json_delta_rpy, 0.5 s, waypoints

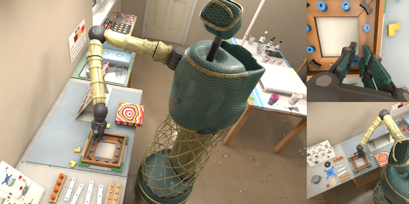R 616 -165 901, 10 7 -99, 62 -79 1, 18. Base. Camera 890 648 2067, -46 -57 -68, -85 50 16

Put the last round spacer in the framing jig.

{"arm": {"position": {"x": -90.8, "y": 21.2, "z": -21.4}, "rotation": {"roll": 0.1, "pitch": 0.5, "yaw": 16.9}, "grip": 0.00}}
